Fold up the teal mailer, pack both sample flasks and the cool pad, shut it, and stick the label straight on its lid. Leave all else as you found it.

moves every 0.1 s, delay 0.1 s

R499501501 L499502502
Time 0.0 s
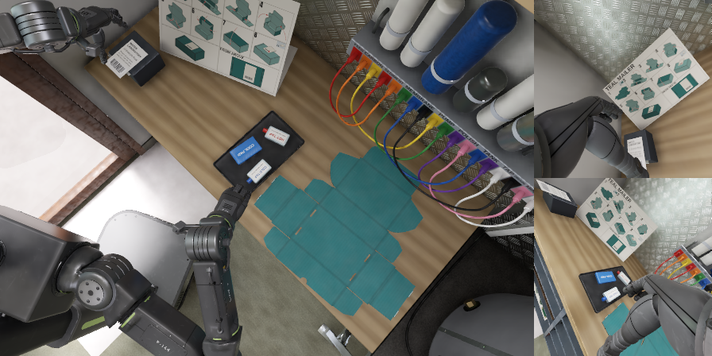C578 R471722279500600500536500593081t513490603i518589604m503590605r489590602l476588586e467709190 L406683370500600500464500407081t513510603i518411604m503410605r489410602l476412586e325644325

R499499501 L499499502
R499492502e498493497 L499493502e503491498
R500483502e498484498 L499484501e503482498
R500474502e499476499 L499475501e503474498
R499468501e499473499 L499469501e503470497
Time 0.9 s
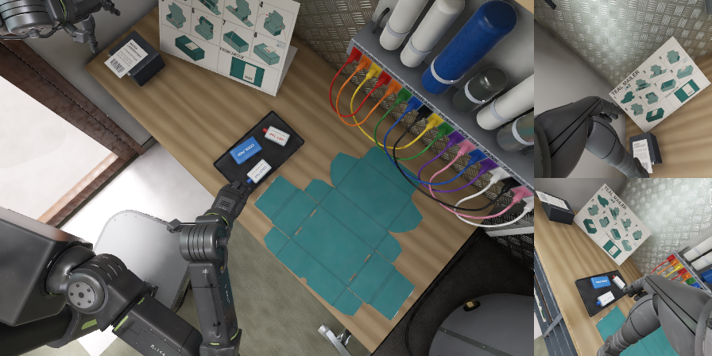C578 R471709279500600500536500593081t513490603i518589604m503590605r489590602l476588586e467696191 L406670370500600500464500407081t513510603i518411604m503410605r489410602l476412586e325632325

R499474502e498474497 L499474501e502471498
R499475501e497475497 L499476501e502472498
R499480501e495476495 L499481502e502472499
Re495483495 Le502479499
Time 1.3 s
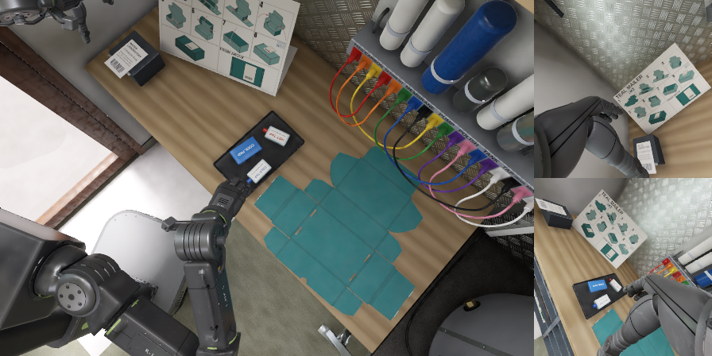C578 R471701279500600500536500593081t513490603i518589604m503590605r489590602l476588586e467690191 L406662369500600500464500407081t513510603i518411604m503410605r489410602l476412586e325625325

L499495502
R500499502
hold
hold
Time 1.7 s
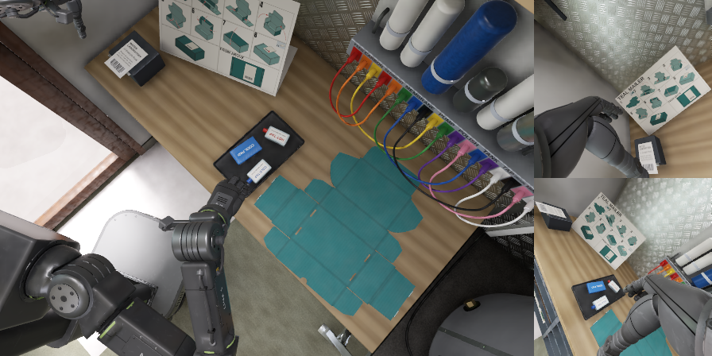C578 R471698279500600500535500593081t513490603i518589604m503590605r489590602l476588586e467685190 L406659370500600500464500407081t513510603i518411604m503410605r489410602l476412586e325620325

hold
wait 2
R500502502
R500503504501501501500
R502506505501501503500e498509499
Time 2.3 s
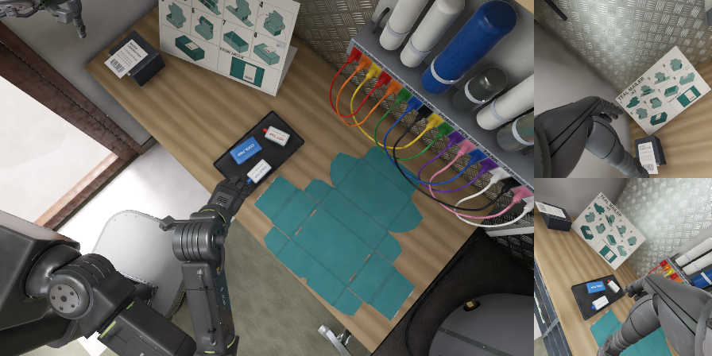C578 R471698279500600500535500593081t513490603i518589604m503590605r489590602l476588586e467685190 L406659370500600500464500407081t513510603i518411604m503410605r489410602l476412586e325620325

R503509508502502505500e499515502
R504512510503502506500e499521504
R504515514504502507500e500524507
R504518517505502508500e499527508
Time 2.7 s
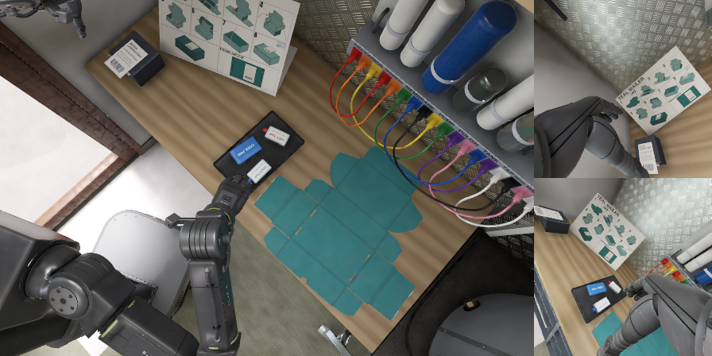C578 R472701281495600503537499593081t513490603i518589604m503590605r489590602l476588586e467688191 L406659370500600500464500407081t513510603i518411604m503410605r489410602l476412586e325620325

R503521522505502509500e501529513
R501523526505501510500e501531516
R498525531505500511500e502533521
R494527536505499511500e503534526
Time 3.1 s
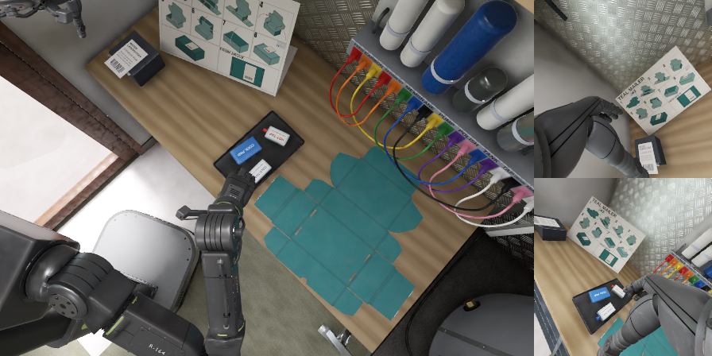C578 R473707287485599508539498592081t513490603i518589604m503590605r489590602l476588586e468696195 L406659370500600500464500407081t513510603i518411604m503410605r489410602l476412586e325620325

R490528542505497511500e504534531
R485528547505496510500e504533537
R480526552504494508500e505530542
R475524555503492506500e506526546
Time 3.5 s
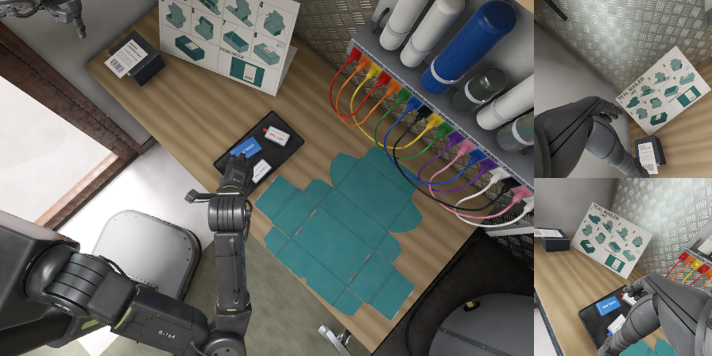C578 R469716301472595512536498593081t513490603i518589604m503590605r489590602l476588586e470707207 L406659370500600500464500407081t513510603i518411604m503410605r489410602l476412586e325620325

R471522557502491504500e507521550
R468520558501490502500e507515552
R466518557501489500500e507509552
R465516555500489497500e507502552
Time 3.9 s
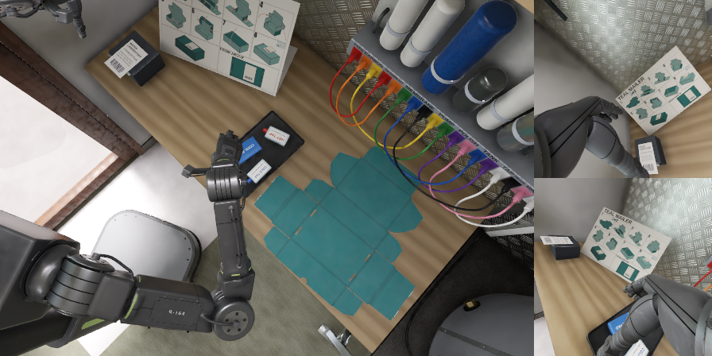C578 R461722316468594511528498596081t513490603i518589604m503590605r489590602l476588586e472711219 L406659370500600500464500407081t513510603i518411604m503410605r489410602l476412586e325620325

R465514552500489495500e507495550
R467512547499489492500e507489547
R471511543499490490500e508482543
R476510538499491488500e507479539
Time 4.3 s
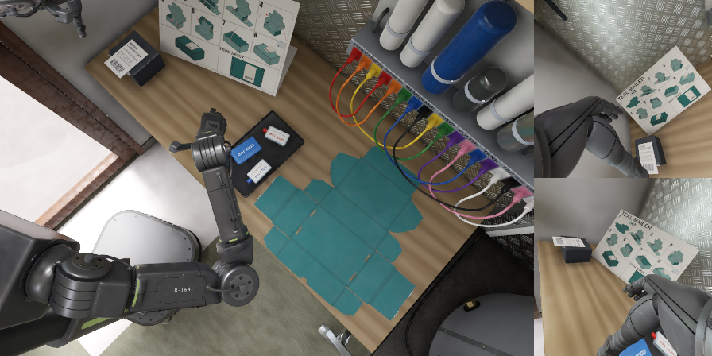C578 R451726331472596506516498599081t513490603i518589604m503590605r489590602l476588586e475712236 L406659370500600500464500407081t513510603i518411604m503410605r489410602l476412586e325620325

R481509533498492488500e507477535
R486507528498493487500e506476530
R491506524498494487500e505476526
R495505520499495488500e505475520
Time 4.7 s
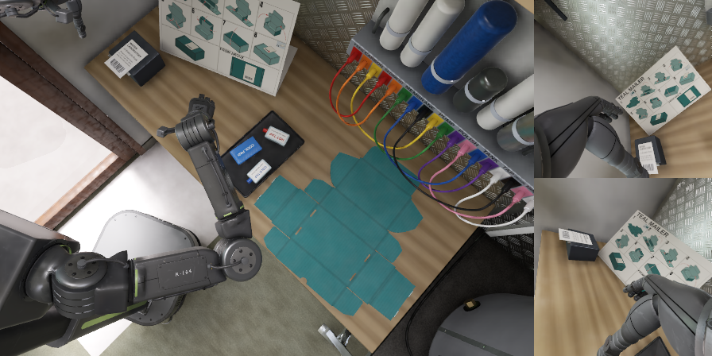C578 R446729342486599502506499600081t513490603i518589604m503590605r489590602l476588586e477704251 L406659370500600500464500407081t513510603i518411604m503410605r489410602l476412586e325620325

R498505516499496489500e504478516
R500504513499497490500e503482512
R500503510500498492500e502487508
R500502507500499494500e502490504
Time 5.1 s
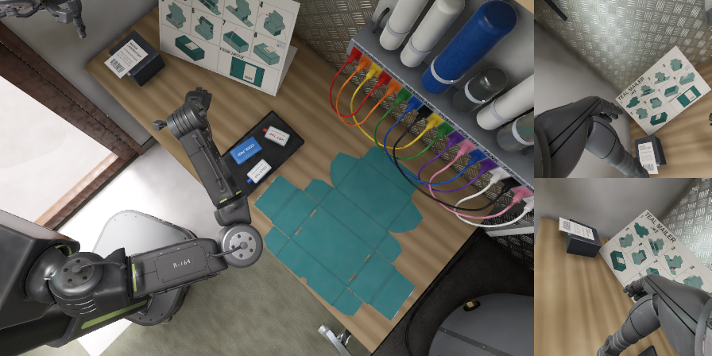C578 R446730346496600500503500600081t513490603i518589604m503590605r489590602l476588586e477699255 L406659370500600500464500407081t513510603i518411604m503410605r489410602l476412586e325620325

R500502505
hold
hold
hold
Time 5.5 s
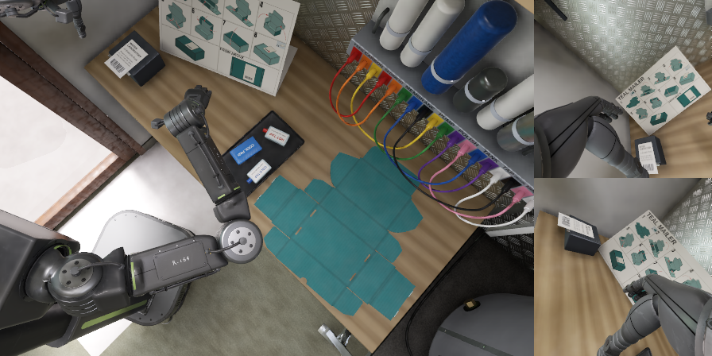C578 R446730347500600500502500600081t513490603i518589604m503590605r489590602l476588586e478697257 L406659370500600500464500407081t513510603i518411604m503410605r489410602l476412586e325620325

hold
hold
hold
R499503502
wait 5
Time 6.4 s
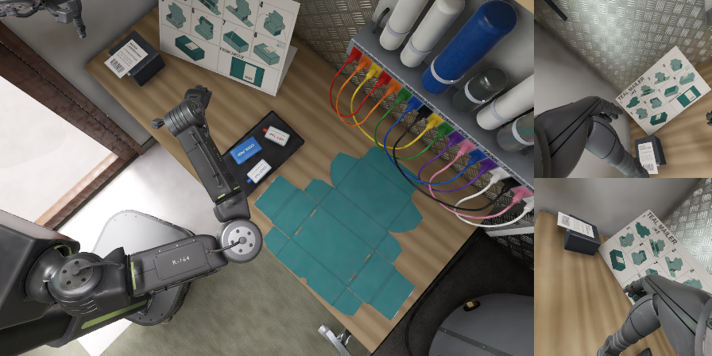C578 R446730347500600500502500600081t513490603i518589604m503590605r489590602l476588586e478697258 L406659370500600500464500407081t513510603i518411604m503410605r489410602l476412586e325620325

Ri499500500m500493500r500498500
Ri497500500m500474495r500479500l501492504
Ri496500500m501456478r501454487l503466504
Ri496500500m502458461r502451465l506448486
Rm501476465r502469455l505458464
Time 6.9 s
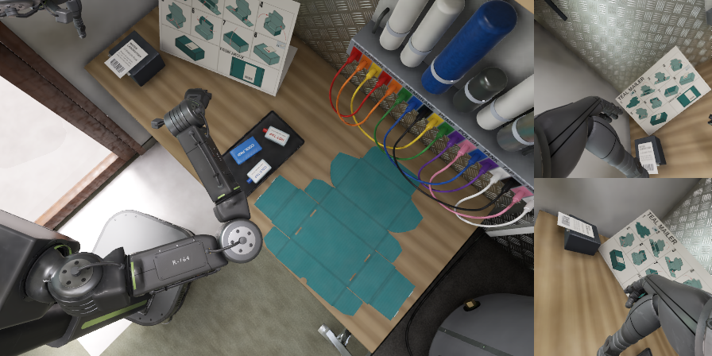C578 R446730347500600500502500600068t513490603i514589604m504551591r490553596l478564592e478697258 L406659370500600500464500407081t513510603i518411604m503410605r489410602l476412586e325620325

Rr501491470l503480464
Rr500499487l500498478
Rm500499498l500500494
Rl501500498
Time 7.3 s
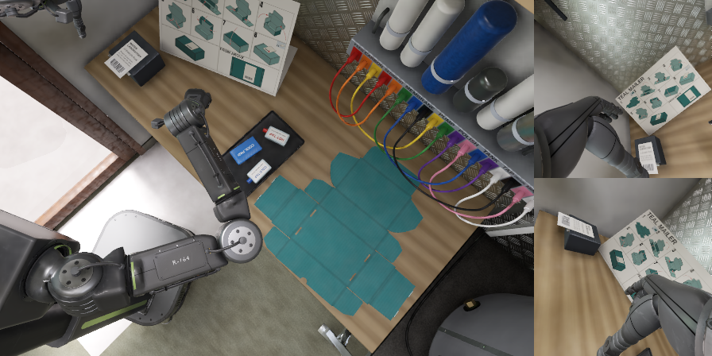C578 R446730347500600500502500600060t513489603i513588604m505537563r491534557l482532552e478697258 L406659370500600500464500407081t513510603i518411604m503410605r489410602l476412586e325620325

Rm500500499r500500499l500500498 B499496498
Rl500500499 B496489495
Rl500500499 B493481491
B490474487
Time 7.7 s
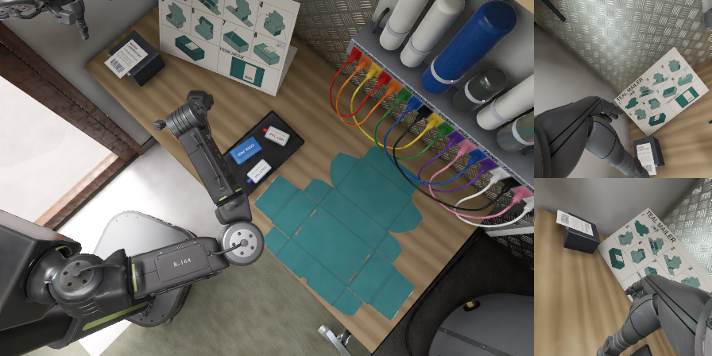C578 R449730345500600500503500600060t513489603i513588604m505537562r491534556l482532551e479697255 L409659368500600500464500407081t513510603i518411604m503410605r489410602l476412586e327620324

B488467484
B486461481
B483455478
B481450475
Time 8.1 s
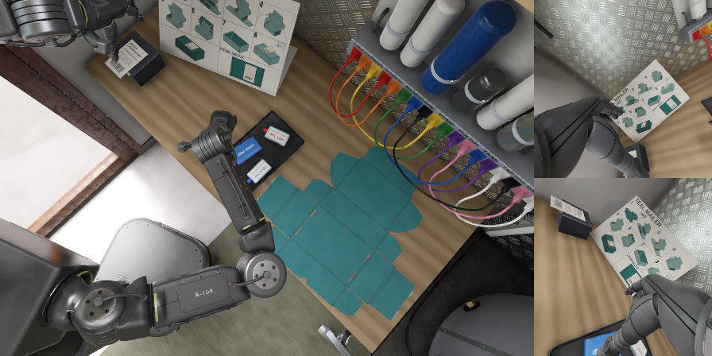C578 R466730330500600500508500600060t513489603i513588604m505537562r491534556l482532551e490697240 L427659354500600500459500409081t513510603i518411604m503410605r489410602l476412586e341620315

B479445473
B478441471
B476438469
B476436468
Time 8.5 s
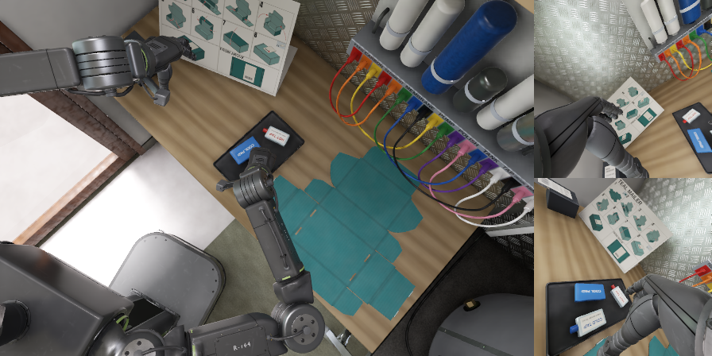C578 R491730304500600500516500599060t513489603i513588604m505537562r491534556l482532551e507697215 L454659331500600500452500412081t513510603i518411604m503410605r489410602l476412586e362620300

B475434468
B475434468
B475434467
B476436468
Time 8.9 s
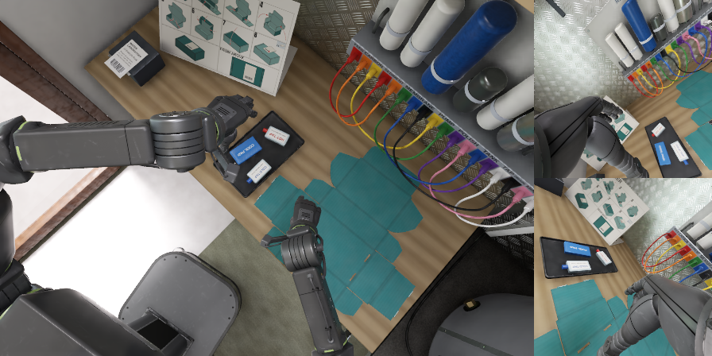C578 R517730270500600500525500597060t513489603i513588604m505537562r491534556l482532551e526697181 L484659301500600500444500417081t513510603i518411604m503410605r489410602l476412586e389620279

B476438469
B478441471
B479444472
B481448475
